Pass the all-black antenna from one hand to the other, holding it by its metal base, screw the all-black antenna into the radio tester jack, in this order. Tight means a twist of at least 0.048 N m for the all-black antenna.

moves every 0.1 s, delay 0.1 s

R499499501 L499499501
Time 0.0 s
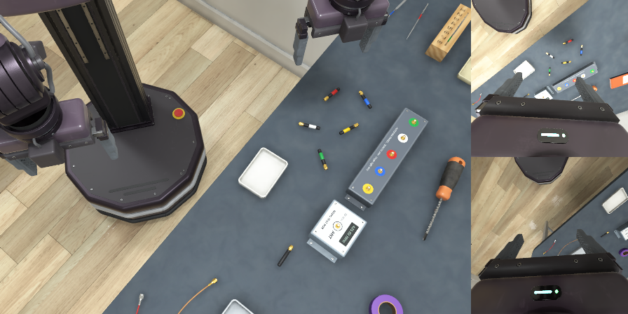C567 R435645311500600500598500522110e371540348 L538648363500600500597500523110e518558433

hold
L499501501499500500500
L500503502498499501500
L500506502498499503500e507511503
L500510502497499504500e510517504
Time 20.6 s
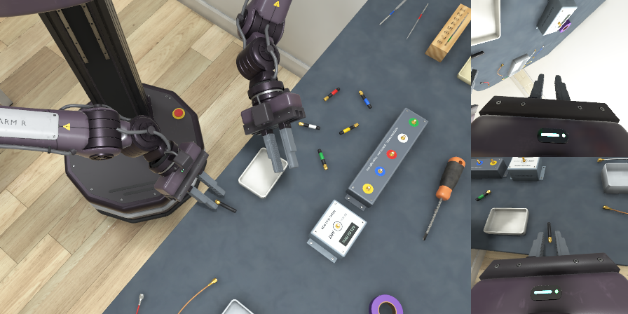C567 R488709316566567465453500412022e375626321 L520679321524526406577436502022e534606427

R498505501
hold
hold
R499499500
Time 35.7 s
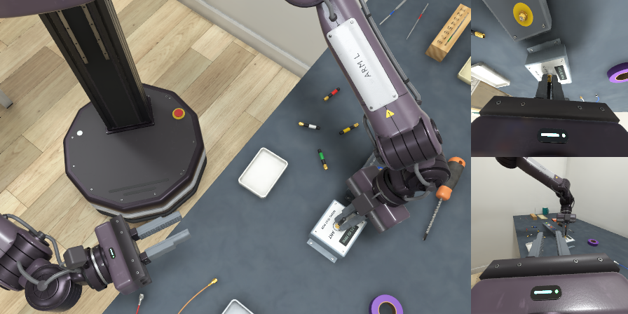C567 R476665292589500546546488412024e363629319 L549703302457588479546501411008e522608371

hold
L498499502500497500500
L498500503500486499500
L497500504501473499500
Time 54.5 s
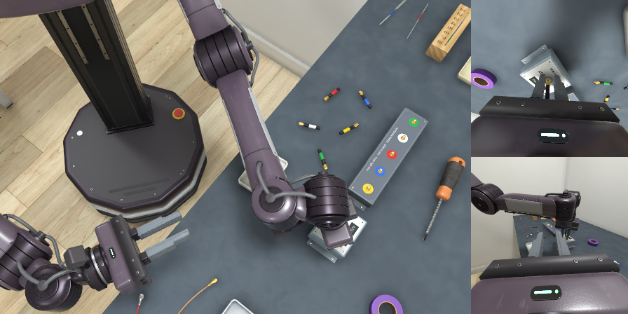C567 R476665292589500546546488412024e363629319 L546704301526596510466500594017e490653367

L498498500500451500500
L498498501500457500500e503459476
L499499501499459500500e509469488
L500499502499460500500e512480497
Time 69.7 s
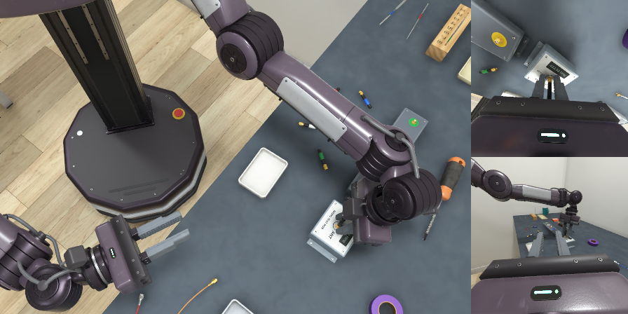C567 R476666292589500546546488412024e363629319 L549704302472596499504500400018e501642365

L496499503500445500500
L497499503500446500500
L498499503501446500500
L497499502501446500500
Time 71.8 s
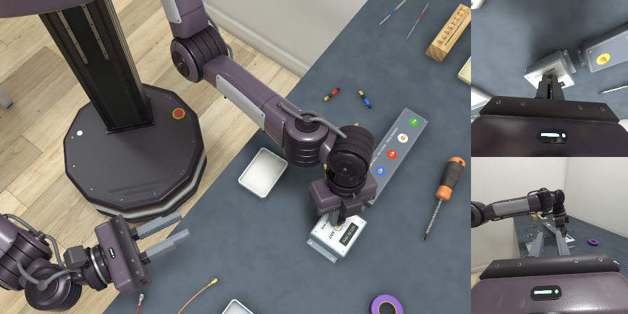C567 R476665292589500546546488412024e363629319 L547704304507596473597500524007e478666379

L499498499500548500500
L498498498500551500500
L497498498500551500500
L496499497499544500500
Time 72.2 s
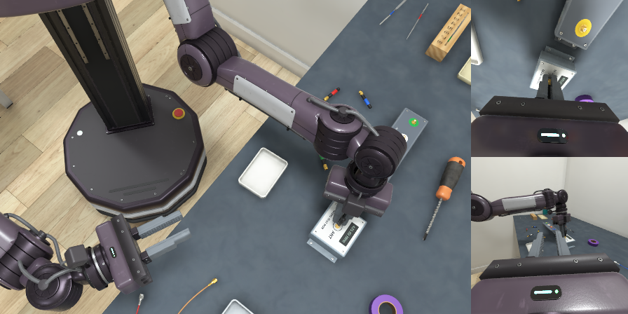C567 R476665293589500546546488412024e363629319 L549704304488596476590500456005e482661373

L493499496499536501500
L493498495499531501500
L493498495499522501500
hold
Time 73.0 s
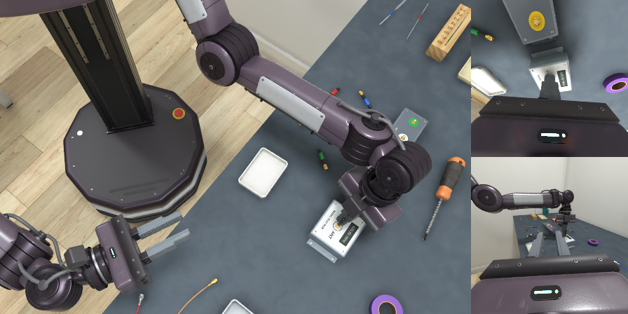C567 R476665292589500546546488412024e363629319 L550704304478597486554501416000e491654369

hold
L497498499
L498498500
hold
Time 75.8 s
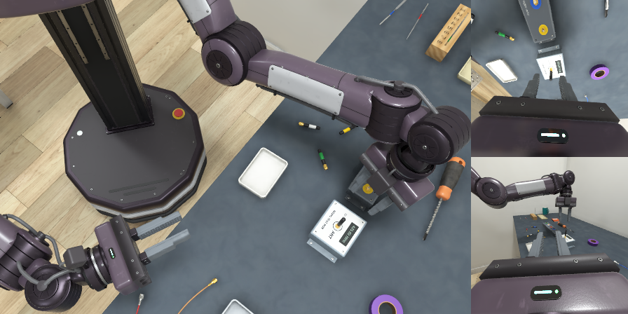C567 R476666292589500546546488412024e363629319 L555683308477597487554501416040e495649366

hold
hold
hold
hold
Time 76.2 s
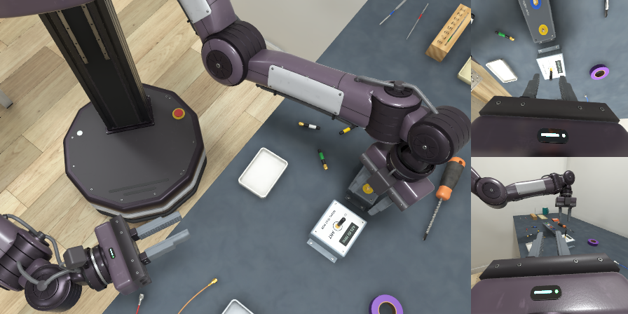C567 R476666292589500546546488412024e363629319 L555683308477597487554501416040e495649366

done
